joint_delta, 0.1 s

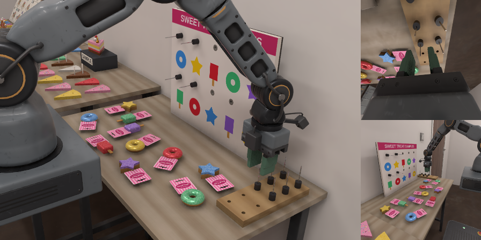R joints 20 54 87 0 40 -20, 544 -177 88, 0 0 -100, 0 -100 0, 32. Torso joints 542. Camera -63 -700 571, 52 73 -43, 82 -57 3

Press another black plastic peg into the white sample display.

R499546483500470501500
